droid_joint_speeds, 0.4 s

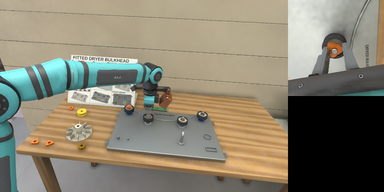R joints 24 9 94 0 77 46, 686 -272 77, 0 0 -100, 93 36 0, 28. Camera 29 -547 595, 78 36 -50, 44 -90 4

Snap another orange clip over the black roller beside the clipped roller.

[0.00, 0.00, 0.00, -0.01, 0.01, 0.01, 0.63]
